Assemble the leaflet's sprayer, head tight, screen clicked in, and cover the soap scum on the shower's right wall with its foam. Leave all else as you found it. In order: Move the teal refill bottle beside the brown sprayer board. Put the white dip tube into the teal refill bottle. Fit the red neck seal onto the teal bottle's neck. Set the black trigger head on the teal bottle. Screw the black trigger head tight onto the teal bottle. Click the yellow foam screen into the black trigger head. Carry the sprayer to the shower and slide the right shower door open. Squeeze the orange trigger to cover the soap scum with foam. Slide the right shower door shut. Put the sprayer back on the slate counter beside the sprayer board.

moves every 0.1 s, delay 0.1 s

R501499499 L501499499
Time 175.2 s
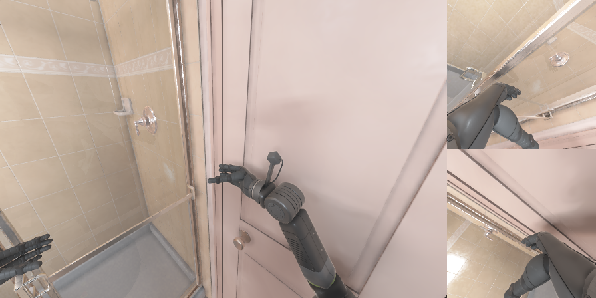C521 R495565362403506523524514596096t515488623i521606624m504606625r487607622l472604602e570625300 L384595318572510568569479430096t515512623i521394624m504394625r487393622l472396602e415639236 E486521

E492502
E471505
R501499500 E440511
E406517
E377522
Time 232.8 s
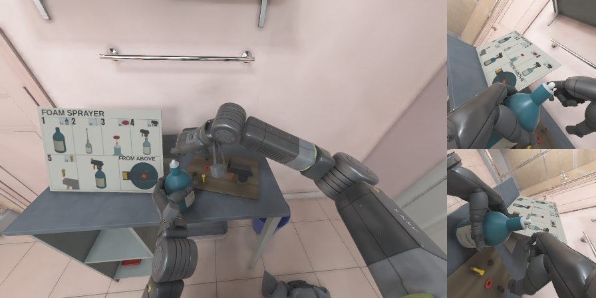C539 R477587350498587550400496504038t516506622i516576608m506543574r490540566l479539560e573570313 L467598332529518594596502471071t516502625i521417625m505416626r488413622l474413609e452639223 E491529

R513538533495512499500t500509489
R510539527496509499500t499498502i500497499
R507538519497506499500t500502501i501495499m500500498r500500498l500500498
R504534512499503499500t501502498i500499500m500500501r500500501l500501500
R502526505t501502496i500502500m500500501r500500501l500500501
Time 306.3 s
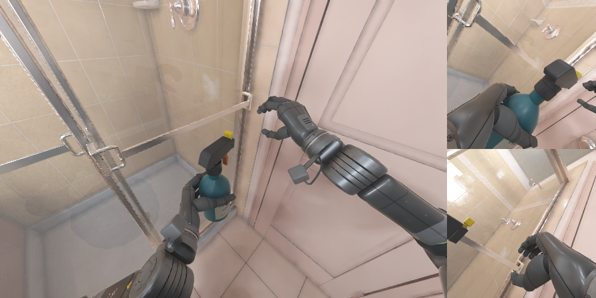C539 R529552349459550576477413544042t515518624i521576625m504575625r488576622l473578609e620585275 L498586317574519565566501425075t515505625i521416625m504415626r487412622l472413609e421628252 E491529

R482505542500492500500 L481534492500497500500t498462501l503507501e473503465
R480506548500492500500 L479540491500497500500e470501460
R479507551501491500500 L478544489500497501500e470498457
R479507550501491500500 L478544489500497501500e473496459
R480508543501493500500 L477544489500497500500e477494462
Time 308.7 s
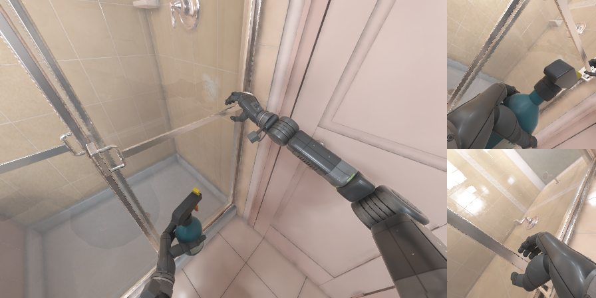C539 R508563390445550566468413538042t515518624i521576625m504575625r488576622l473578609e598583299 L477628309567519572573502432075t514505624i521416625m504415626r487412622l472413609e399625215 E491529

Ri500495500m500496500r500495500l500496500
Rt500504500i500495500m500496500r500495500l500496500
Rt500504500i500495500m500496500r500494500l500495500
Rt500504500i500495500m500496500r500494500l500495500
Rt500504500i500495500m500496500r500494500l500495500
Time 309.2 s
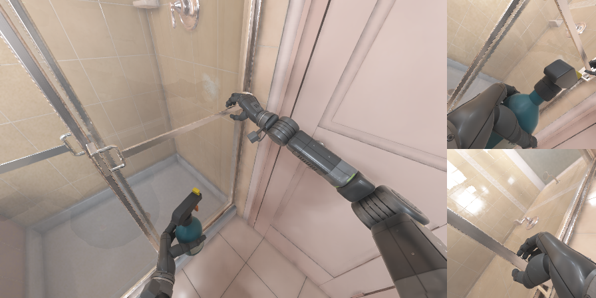C539 R508563391445550566468413538027t515525624i521567625m504568625r488567622l473570609e598583299 L477628309567519572573502432075t514505624i521416625m504415626r487412622l472413609e399625215 E491529

Rt500504500i500495500m500496500r500499500l500495500
Rt500504500i500495500m500496500l500495500
Rt499500500i500499500m500501500r500498499l500495500
Rt501515495i500492497m500497498r500496499l500496500
Rt503530488i499484494m500492497r500495498
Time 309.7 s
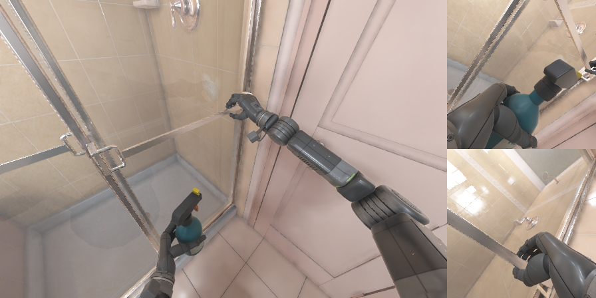C539 R508563391445550567468413538021t515529625i521563626m504566625r487565622l473562609e598583299 L477628309567519572573502432075t514505624i521416625m504415626r487412622l472413609e399625215 E491529

Rt505539480i499478490m500488495r501493498
Rt505537481
Rt505537482i498477490m501487495r501492498l500499500 Lt500462501
Rt505536482
hold
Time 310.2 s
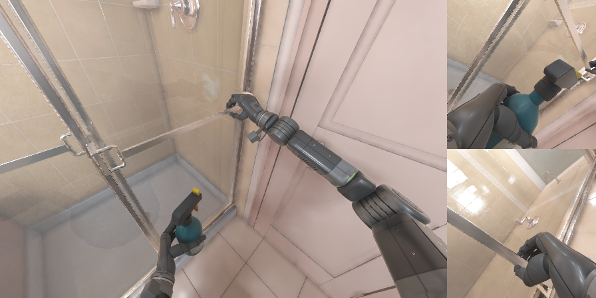C539 R508564390445551566467414539015t514533623i518562625m504565625r487565622l472560609e598583299 L477628309567519572573502432075t515505624i521416625m504415626r487412622l472413609e399625215 E491529

hold
hold
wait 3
R499498498
R495498494
R487499486
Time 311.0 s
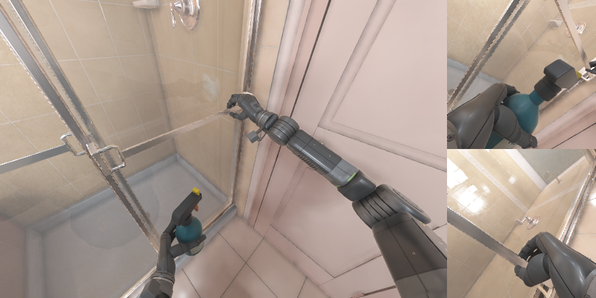C539 R508564390445551566467414539015t513533623i517562625m504564625r487565622l472560609e598582299 L477628309567519572573502432075t515505624i521416625m504415626r487412622l472413609e399625215 E491529

R477499476 L500498499
R465498464
R453498452
R447497444t510532483m501487494r501492497
R446498443
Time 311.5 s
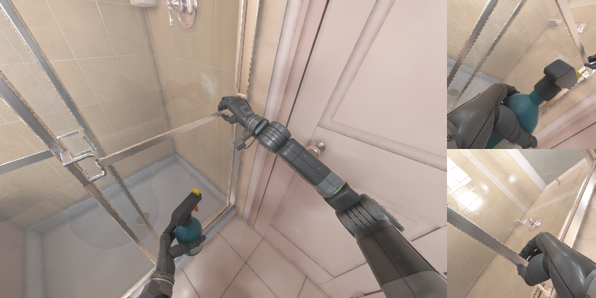C539 R497564379447551568468414540012t509538621i515564625m503566626r487567622l472560609e590592297 L476628308567519572573502432075t515505624i521416625m504415626r487412622l472413609e398625213 E491529

R449498447e467524499
R453498451
R455498454r501494498
R455498453
R453498451
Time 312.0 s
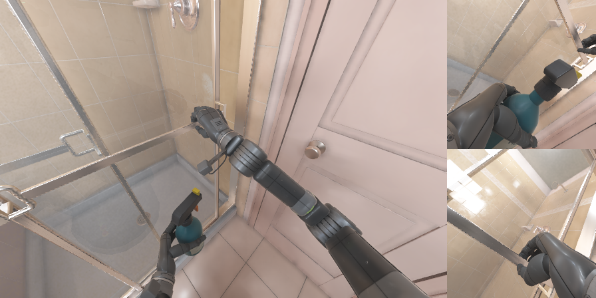C539 R476564358447551567468414540011t510538621i515563625m503565626r486567622l472560609e574603298 L477629308567519572573502432075t515505624i521416625m504415626r487412622l472413609e398625214 E491529

R451498448
R450498446e455513493
R451498447e455511492
R452498448e454510490
R454498450501497501500e455507489
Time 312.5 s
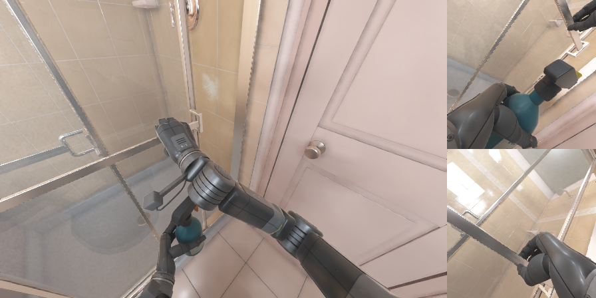C539 R456564337446551567468414540011t510538621i515564625m503566626r486567622l472560609e553610296 L477629308567519572573502432075t515505624i521416625m504415626r487412622l472413609e399625214 E491529

R454498450e461495497
R454498450e467482507
R454498449e468472512
R454498449e466467511
R457498451e465465509
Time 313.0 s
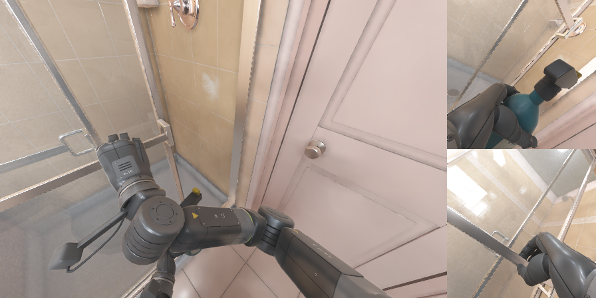C539 R436564317447551567468414540011t509538621i515563625m503565626r486567622l472560609e534604296 L477628308567519572573502432075t515505624i521416625m504415626r487412622l472413609e399625214 E491529

R461498456e467467505
R470498464e472472502
R479498473e481481500
R488498483e489489500
hold
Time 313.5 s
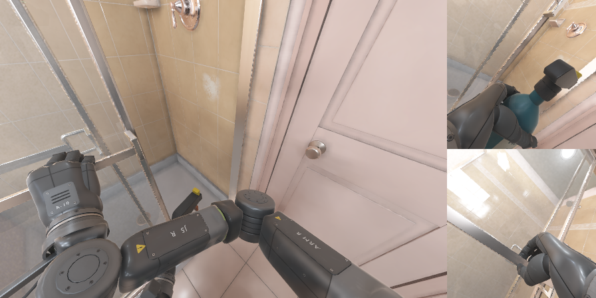C539 R422564303446551567467414539011t510538621i516563625m503565626r486567622l472560609e520590300 L477629309567519572573502432075t515505624i521416625m504415626r487412622l472413609e399625215 E491529

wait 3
Rt504517493i503487496m501493497r501497499
Rt501500500i500499500m500499500r500499500
Rt500499500i499501500m500501500r500501500l500501500
Rt500499500i499501500m500501500r500502500l500502500
Rt501499499i500501499m500502499r500503500l500503500
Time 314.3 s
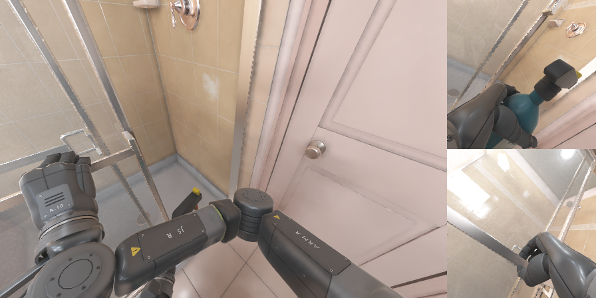C539 R421563302445551567467414539016t509536622i515566626m503568627r486568622l472560609e519588300 L477628309567519572573502432075t515505624i521416625m504415626r487412622l472413609e399625215 E491529

Rt501498500i500501499m500502499r500503500l500504500
Rt503488501i501506499m500506499r500508500l500510500
R502499498t504482503i503511500m501511500r501512500l500513501
Rt504480502i503515500m501512500r501514500l500515500
Rt503481501i504517500m501516499r501516500l500517500
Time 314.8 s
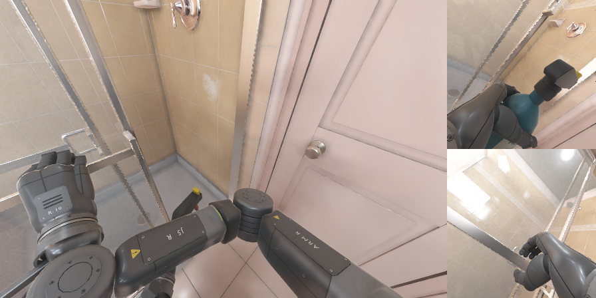C539 R421564301444550566467414538040t512521624i517575625m504577626r487580622l472574610e519588300 L477629309567519572573502432075t515505624i521416625m504415626r487412622l472413609e400625215 E491529

Rt502481500i503517500m500517499r500516500l501516498
Rt501486500m500512500r500512500l501511497
Rm500505500r500505499l500508497
Rr500499500
Rr500498500
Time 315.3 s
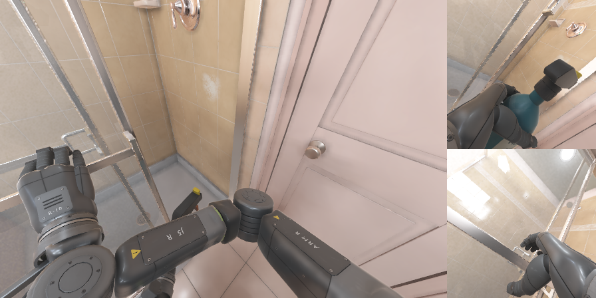C539 R421564301444550566468413538081t515499624i521595625m504595625r487598622l473594608e519588300 L477629309567519572573502432075t515505624i521416625m504415626r487412622l472413609e400625215 E491529

hold
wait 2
R503498497
R507497494e501494503
R514496488e504486508
R522494482e505478512
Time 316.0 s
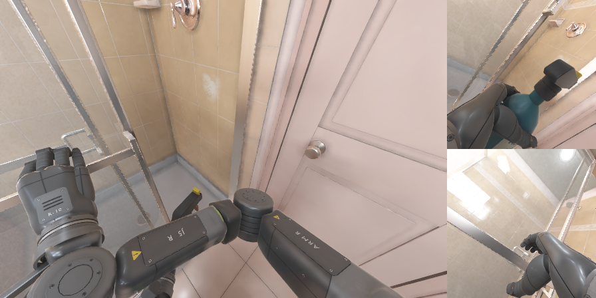C539 R422563300444550566468413538082t515498624i521595625m504595625r487596622l472597606e520588300 L477629309567519572573502432075t515505624i521416625m504415626r487412622l472413609e400625215 E491529

R530493487497500502500e513473516
R538494503492500504500e528471521
R543496520488500506500e544471524 L501497502
R543497533486500507500e554482521 L502495506499499500500
R542498539485500508500e558498513 L502490514499496500500
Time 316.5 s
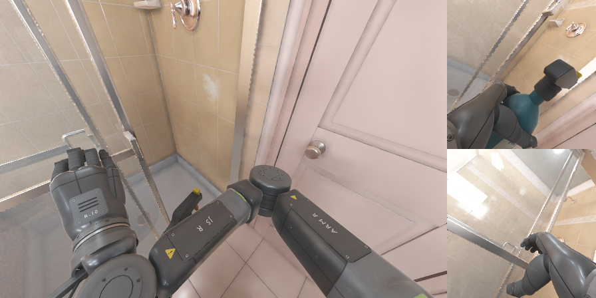C539 R438562299441553561472416546082t515498624i521595625m504595625r487596622l472597606e531575310 L477629309567519572573502432075t515505624i521416625m504415626r487412622l472413609e400625216 E491529

R541499540484501508500e559511506 L503485523500494500500
R541499540484501508500e557520499 L504480532500492500500
R541498541485500508500 L504476540499490501500
R541499541485500508500 L505474544499489501500e533510542
R541499540485500508500 L505473546499489501500e534506544
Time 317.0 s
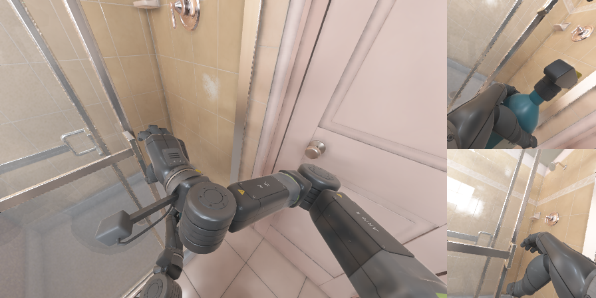C539 R458562320434560546483429568082t515498624i521595625m504595625r487596622l472597606e561580312 L478622323558520579580501441075t515505624i521416625m504415626r487412622l472413609e409630227 E491529

R540499539485500508500 L505474544499489500500e535502544
R541499540485500508500 L504473545499489500500e536498544
R541499540485501508500 L504473545499489500500e536493544
R540500540485501508500 L504473545499489501500e536488543
R539500540485500508500 L504474544499489501500e535484542
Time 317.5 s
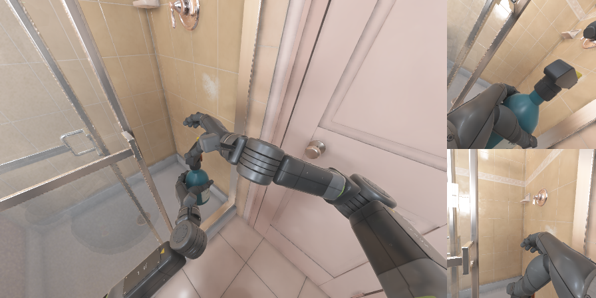C539 R479562340425560529492449586082t515498624i521595625m504595625r487596622l472597606e588581305 L479609348541521589591500458075t515505624i521416625m504415626r487412622l472413609e427630249 E491529

R539500540485500508500 L504474544499489500500e535480541
R537501539485500508500 L503475541499489500500e531477538
R533503539484501508500 L503477536500491500500e521473537
R525507537484501508500 L501482527500493500500e509473532
R513513533484500508500 L500488517500495500500e503479523
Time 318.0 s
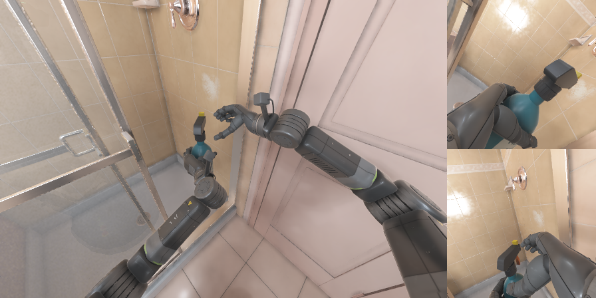C539 R498563361417554513498474597082t515498624i521595625m504595625r487596622l472597606e602577298 L481597370524523594597500475075t515505624i521416625m504415626r487412622l472413609e442620270 E491529

R500519528484500508500 L499492509e502487513
R487523521485500508500 Le501494505
R482522514488501506500
R484516507493501504500
R491508502497500502500
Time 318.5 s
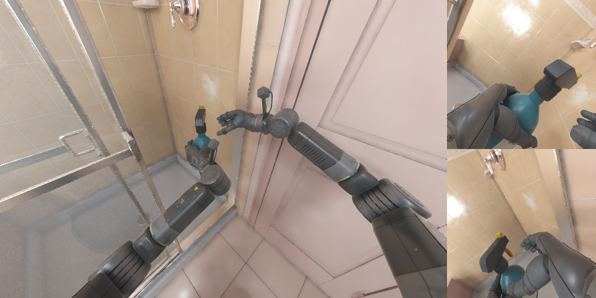C539 R497573375410544499500501600082t515498624i521595625m504595625r487596622l472597606e596579301 L481594376520523595598500480075t515505624i521416625m504415626r487412622l472413609e443614275 E491529

R496502500
hold
hold
hold
hold
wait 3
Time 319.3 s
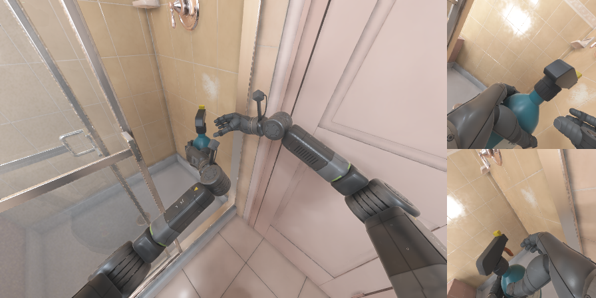C539 R495575376409542498500504600082t515498624i521595625m504595625r487596622l472597606e594581301 L481595376520523595598501479075t515505624i521416625m504415626r487412622l472413609e443614275 E491529

R495499498
R491499498500501499500
R484499497
R479498497500501499500
R476499497500500499500
R477499497500500498500
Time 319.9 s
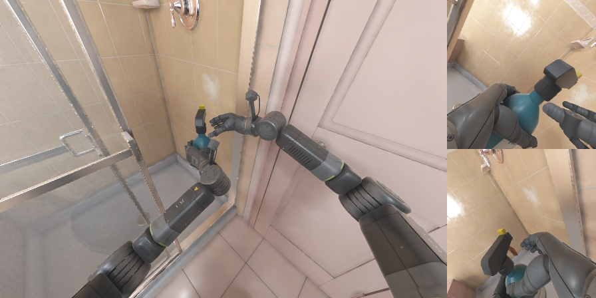C539 R489575375410543499501504600082t515498624i521595625m504595625r487596622l472597606e590581303 L481595376520523595598501479075t515505624i521416625m504415626r487412622l472413609e443614275 E491529

R482499497
R487498498
R494498498500501500500
hold
hold
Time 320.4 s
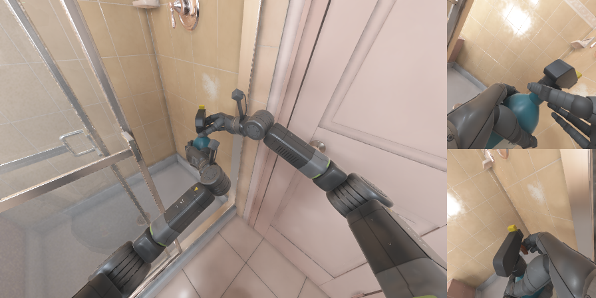C539 R482575375410545499501504600082t515498624i521595625m504595625r487596622l472597606e584581306 L481595376520523595598501479075t515505624i521416625m504415626r487412622l472413609e443614275 E491529

R499499499
R499499500t500503500i500497500m500497500r500498500l500498501 L499497499
R499498503t500508501m500498500r500496500l500497501 L499497502
R500497507t500503500m500498500r500499500l500498501 L499496507e497491509
R500495515m500499500r500498500 L499494516e496483516
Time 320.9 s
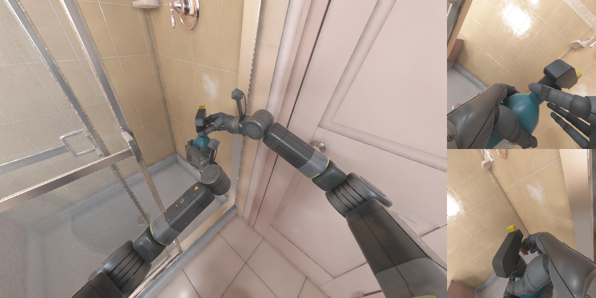C539 R482575376410544499502505600075t515503624i521593625m504593625r487594622l472594607e584581306 L481594377520523595598500479075t515505624i521416625m504415626r487412622l472413609e443614276 E491529

R500494523501500501500t500498500 L498493524500500501500e496475520
R500493529i500498500m500499500 L499491531e499469523
R501492532501501501500 L500491533500501501500e501465524
R500492531 L500491532e504466521
R500492527 L499491527500500501500e507470516
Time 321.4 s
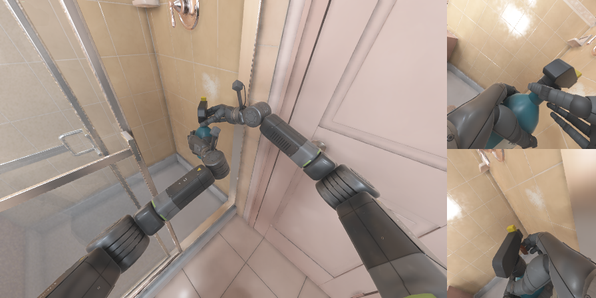C539 R482572390410543500502504600076t515502624i521593625m504593625r487592622l472594607e577577309 L481592391520522595598502479075t515505624i521416625m504415626r487412622l472413609e442601285 E491529

R500494519 L498492519e507477512
R500496510i500498501 L499494510e504485507
R499497503i500497501 L499496503e502492504
L499496500
R499499498
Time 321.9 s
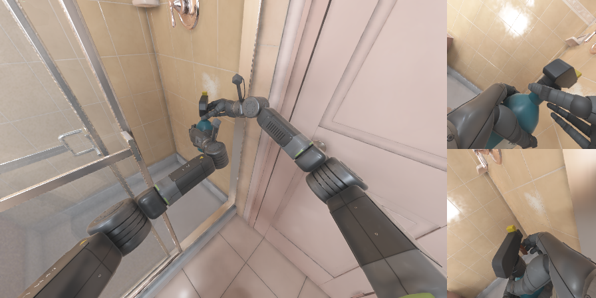C539 R482571398410543500502503600076t515502624i521592626m504592625r487592622l472594607e570573311 L481590399520522595598503479075t515505624i521416625m504415626r487412622l472413609e444591290 E491529

hold
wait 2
Rt500505500i500501500m500494500r500495500l500495502
Rt500511500m500489500r500489500l500489502
Rt500511500i500501500m500500501r500488500l500488501
Rt500502500i500499500m500499500r500500499l500501500
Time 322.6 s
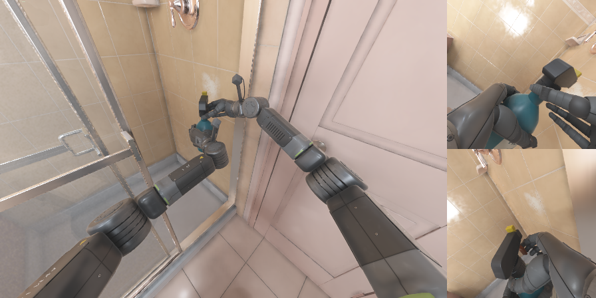C539 R482571398410543501502503600067t515509625i521593626m504589625r487584622l472585610e570573312 L481590399520522595598503479075t515505624i521416625m504415626r487412622l472413609e444591291 E491529

R499498498500500501500t501513499i499491500m500495499r500504500
Rt502529495i499482500m500489499
Rt503539490i499477499m500486498
hold
Rt502539487i500472496m501484498r500496500l501495500
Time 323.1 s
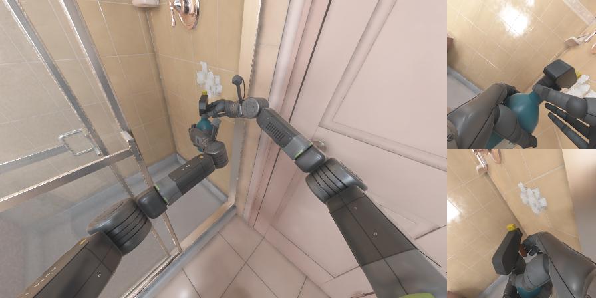C539 R482571398409542500502504600052t517519624i520588626m504584625r487586622l472589609e570574311 L481590399520522595598503479075t516505625i521415625m504415626r487412622l472413609e444590291 E491529

Ri501471495r500491500l500490500
Rt500533489i501474496m500489498
Rt499527493i501481498m500492499r500495500
R500497499t498520495i501486498m500495499l500499500
R500497499502501500500t499510499i500493500m500498500 L499498497500501500500
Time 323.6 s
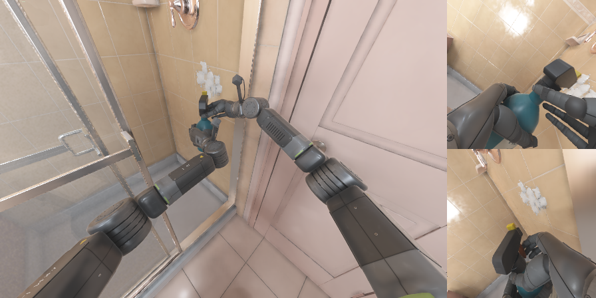C539 R482571398409543500502505600049t517518624i520585626m504580625r487577622l472579609e570574311 L481590399520522595598503479075t516505625i521415625m504415626r487412622l472413609e444590291 E491529

R499497499502503500500t500501500i499500500m501500500r500501500l500501500 L498498497500503500500
R497497498501505499500t501502500i500501500m500499500r500503500l500502500 L496498498500505500500e488498500
R495498497500507500500t501503499m500498499r500504500l500503500 L494498499499507500500e483498500
R495497497500508500500t501503499i500500501m500497499r500504500l500503500 L494497500499507500500e484499499
R496499497500506500500i499500500m500497499r500503500l500503500 L495498499499506500500e488501499
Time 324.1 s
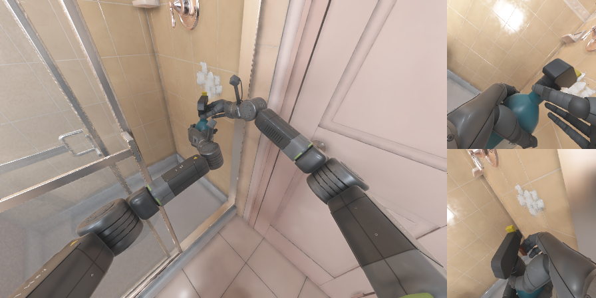C539 R481571398410543507510503599062t516511624i521590625m504588626r487580622l472581609e571573311 L480590399528522593596503471075t515505625i521415625m504415626r487412622l472413609e439591290 E491529

R497497497500504500500t501493500i500506500m500501500r500508500l500508499 L497497499500504500500e493499499
Rt500488500i500511499m500505500r500510500l500511498 Le498499500
Rt500488500m500506500r500508500
Rt499495500i501502500
Rt499501500i501496500m501500500
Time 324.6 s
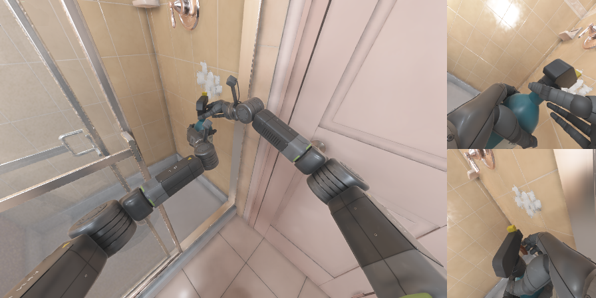C539 R481571398410543512515504599083t516500624i520601625m504594625r487592622l472594608e571574311 L479590399532523592594503466075t515505625i521415625m504415626r487412622l472413609e435591290 E491529

Ri500494500m500497500
Ri500495500
Ri500496500 L500496498
hold
hold
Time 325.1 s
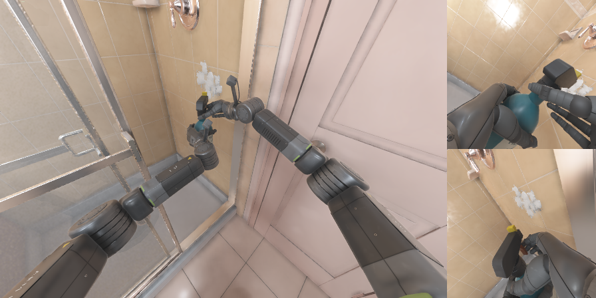C539 R481571398410543512515504599076t515501624i521593625m504592625r487592622l472594607e571574311 L479590399532523592594503467075t515505625i521415625m504415626r487412622l472413609e435591290 E491529

hold
Rt500506500i500493500m500495500r500495500l501490502
Rt500512500i500488500m500489500r500490500
Rt500512500i500499500m500492500r500489500l500492501
Ri500496500m500500499r500498500l500501500
Rt501522498i499487500m500496499l500503500
Rt503537492i499476498m500489498
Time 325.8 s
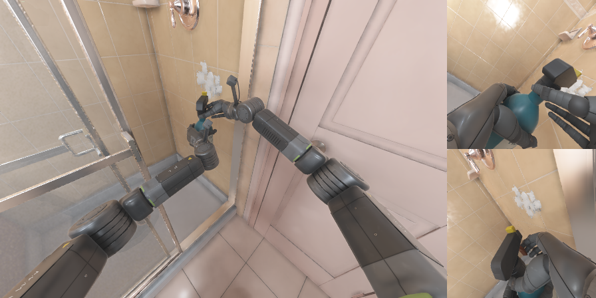C539 R481571398410543512515503599064t515510624i521589625m504589626r487582622l472584609e571574311 L480590399532522592594503467075t515505624i521415625m504415626r487412622l472413609e435591290 E491529

Rt503538491i499475498m500487499
Rt503540487i500469495m501484497r500499500l500499500
Rt501538488i500469495m501487498r500493500l500493500
Rt500532491i500475497m501491499r500491500l500491500
Rt499525494i500480497m500494499
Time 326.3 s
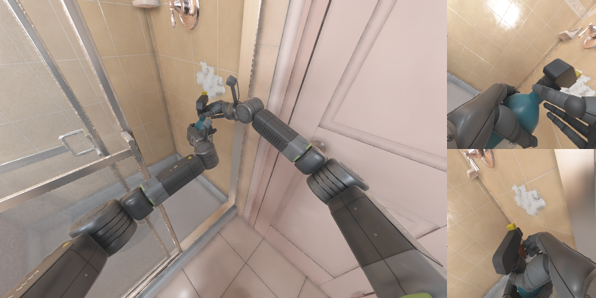C539 R480571398410543511514504599049t517518624i520584625m504579625r487582622l473584610e571574311 L480590399532523592594503466075t515504625i521415625m504415626r487412622l472413609e436591290 E491529

R501499500t499513497i500490499m500497499r500501500l500501500 L499500497
R500503499500500500500t500501500i500501500m500500499r500505500l500505500 L499503496499500500500
R500509498498500500500t500501500i500501500m500501500r500506500l500506500 L499509495497500501500
R499515497496500501500t501503500i500501500m500499500r500505500l500505500 L498514494495499501500
R499517497496500501500t501503499m500497499r500504500l501501500 L498515495495500501500
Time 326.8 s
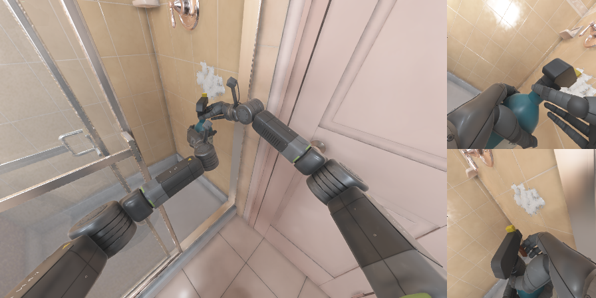C539 R481573398410543511514506599060t516511625i520588625m503585625r487581622l472583610e571575311 L480592398532524592594503466075t515505625i521415625m504415626r487412622l472413609e435592289 E491529

R499513497497500501500i500500501m500497499r500504500l501501501 L499511496496500500500
R499507497498500500500t501493500i500506501m501502500r500508500l500507499 L499505497
Rt500489500i500510500m501506500r500510500l500510497
Rt500489500m501506500r500506500l499507497 L499498499
Rt499496500i500501499m500504500r500501499l500502499
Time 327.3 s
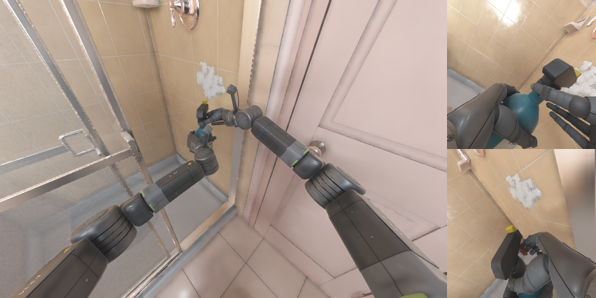C539 R480579397410543509514510598074t516505624i521596626m504591625r487591622l473592608e570577311 L479598397532529590594501467075t515505625i521415625m504415626r487412622l472413609e435594288 E491529

Rt499501500i500496500m500499500
Rt499508500m500494500r500496500l500489502
Rt500513500i500492500m500488500r500491500
Rt500513500i500489500m500488500r500487500l500492501
Rt500505500i500489500m500502500r500495500l500496500
